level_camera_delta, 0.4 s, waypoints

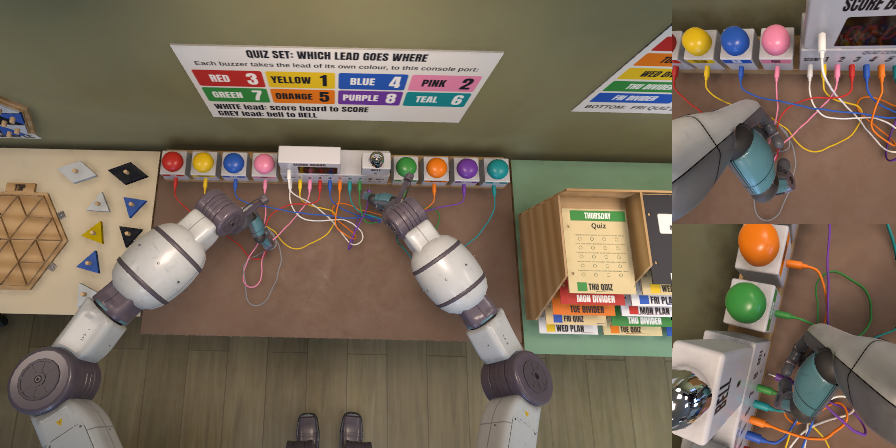R 102 1184 345, -70 56 45, 61 79 -2, 0, tips 25 44 133, 28 68 136, 9 56 77. L -184 1138 203, 44 75 -50, 35 -65 -67, 10, tips 24 -36 133, 26 -80 135, 9 -55 93. Base. Camera 1236, 1 98 22, 100 -1 0

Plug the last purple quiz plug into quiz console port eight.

R503500505492494500500t501510495i502491494m500500501 L500500500500500500501t500501500i500500501m500500500 B500500500
